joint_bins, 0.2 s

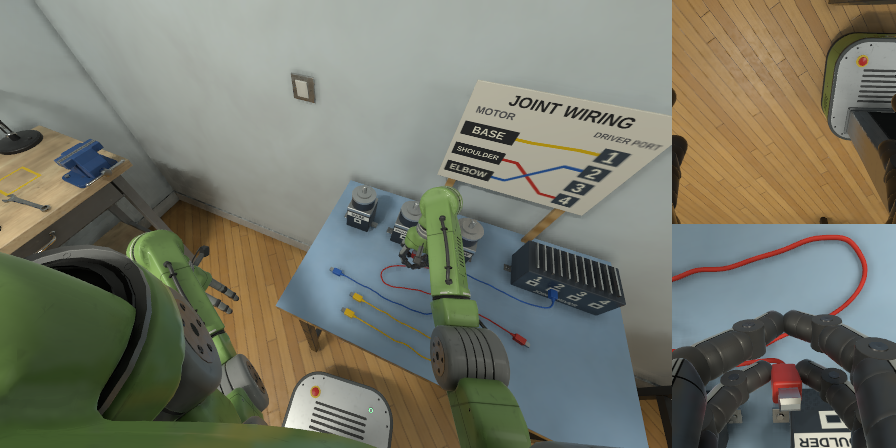R joints -11 -5 66 43 50 -133 -21, 518 -108 89, -3 0 -100, 16 99 0, 0, tips 18 -6 146, 18 6 147, -18 14 148, -18 -15 148. L joints 53 -48 77 78 51 -136 88, 254 431 86, 0 0 -100, 0 -100 0, 126, tips 18 74 147, 18 -74 147, -18 -74 147, -18 74 147. Torso joints 788. Base. Camera 103 20 776, 57 16 -81, 26 -96 0

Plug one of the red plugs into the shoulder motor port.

118 151 106 117 118 144 119 0 128 128 128 128 129 128 128 128 128 128 128 128 128 128 128 128 128 128 128 255 128 128 128 128 128 128 128 128 128 128 128 128 128 128 128 128
